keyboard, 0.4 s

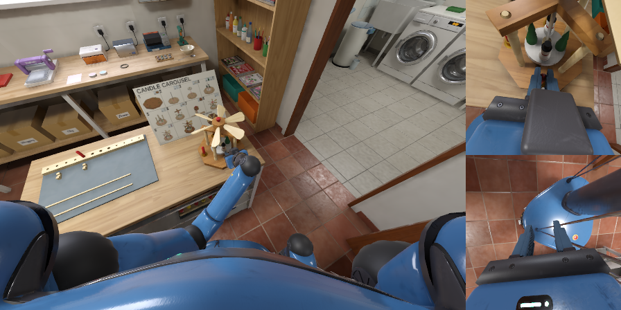R 216 798 -26, -2 94 -35, -80 -22 -56, 40. L -18 608 434, -35 64 68, 89 0 46, 12. Base. Camera 1465, 0 82 58, 100 0 0

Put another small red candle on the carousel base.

L> z14
